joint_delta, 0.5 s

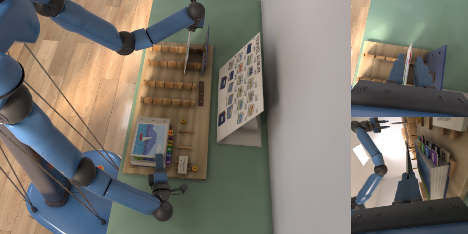R joints 15 16 54 79 -109 157, 458 -100 87, -12 99 -6, 0 -6 -100, 2. L joints 22 34 76 -33 -99 -125, 572 538 198, -7 55 -83, 99 -6 -12, 24. Torso joints 723. Base. Camera 545 -805 1399, -2 57 -82, 100 4 0

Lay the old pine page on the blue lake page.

R501511467493503478498 L500478455504557536500 B500500500
